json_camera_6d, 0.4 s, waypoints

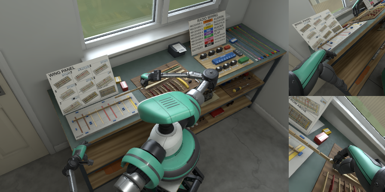R 0 -79 1638, -8 61 78, -54 -69 48, 0, tips 15 40 124, 24 55 125, 6 53 125, -10 43 56, -22 42 51. L -330 345 1326, 19 42 89, 10 89 -44, 96, tips 15 12 123, 21 -106 124, 4 -106 125, -13 -107 122, -28 -104 102. Base. Camera 2106, 4 -66 -75
{"right": {"position": [0.000, -0.079, 1.638], "rotation": [-0.835, 0.390, -0.388, -0.545, -0.685, 0.483], "gripper": 0.000, "thumb": [0.015, 0.040, 0.124], "index": [0.024, 0.055, 0.125], "middle": [0.006, 0.053, 0.125], "ring": [-0.010, 0.043, 0.056], "little": [-0.022, 0.042, 0.051]}, "left": {"position": [-0.330, 0.345, 1.326], "rotation": [0.976, -0.171, -0.131, 0.097, 0.892, -0.441], "gripper": 0.096, "thumb": [0.015, 0.012, 0.123], "index": [0.021, -0.106, 0.124], "middle": [0.004, -0.106, 0.125], "ring": [-0.013, -0.107, 0.122], "little": [-0.028, -0.104, 0.102]}, "base": [0.000, 0.000, 0.000]}

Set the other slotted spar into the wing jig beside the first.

{"right": {"position": [-0.121, 0.007, 1.557], "rotation": [-0.838, 0.392, -0.379, -0.541, -0.682, 0.492], "gripper": 0.000, "thumb": [0.017, 0.054, 0.119], "index": [0.023, 0.048, 0.123], "middle": [0.005, 0.045, 0.121], "ring": [-0.010, 0.043, 0.056], "little": [-0.021, 0.042, 0.051]}, "left": {"position": [-0.331, 0.344, 1.326], "rotation": [0.976, -0.171, -0.132, 0.097, 0.892, -0.441], "gripper": 0.096, "thumb": [0.015, 0.012, 0.123], "index": [0.021, -0.106, 0.124], "middle": [0.004, -0.106, 0.125], "ring": [-0.013, -0.107, 0.122], "little": [-0.028, -0.104, 0.102]}, "base": [0.000, 0.000, 0.000]}
